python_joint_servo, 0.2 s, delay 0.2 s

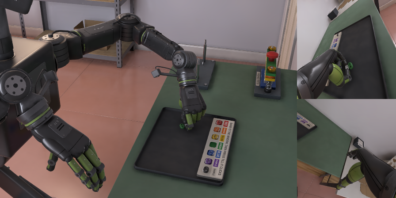R joints 114 72 -75 127 -92 94 -125, 384 -273 211, 0 0 -100, 100 0 0, 96, tips 15 -12 123, 21 106 124, 4 106 125, -13 107 122, -28 104 102. L joints 92 65 -98 97 111 -50 -35, 497 258 3, 2 -2 -100, -52 85 -3, 6, tips 17 -32 107, 18 -60 109, 6 -45 63, -10 -43 56, -22 -42 51. Torso joints 247. Base. Camera 745 -843 789, -28 81 -52, 94 33 0
right.servo_j([1.993, 1.258, -1.311, 2.225, -1.601, 1.648, -2.188])
right.gripper.move(0.096)
right.move_thumb(0.015, -0.012, 0.123)
right.move_index(0.021, 0.106, 0.124)
right.move_middle(0.004, 0.106, 0.125)
right.move_ring(-0.013, 0.107, 0.122)
right.move_little(-0.028, 0.104, 0.102)
left.servo_j([1.610, 1.129, -1.716, 1.693, 1.935, -0.867, -0.609])
left.gripper.move(0.006)
left.move_thumb(0.017, -0.032, 0.107)
left.move_index(0.018, -0.060, 0.109)
left.move_middle(0.006, -0.045, 0.063)
left.move_ring(-0.010, -0.043, 0.056)
left.move_little(-0.022, -0.042, 0.051)
torso.move(0.247)
base.move(0.000, 0.000, 0.000)

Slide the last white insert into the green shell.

left.servo_j([1.611, 1.133, -1.717, 1.703, 1.929, -0.864, -0.601])
left.gripper.move(0.000)
left.move_thumb(0.017, -0.036, 0.105)
left.move_index(0.019, -0.055, 0.106)
left.move_ring(-0.011, -0.044, 0.055)
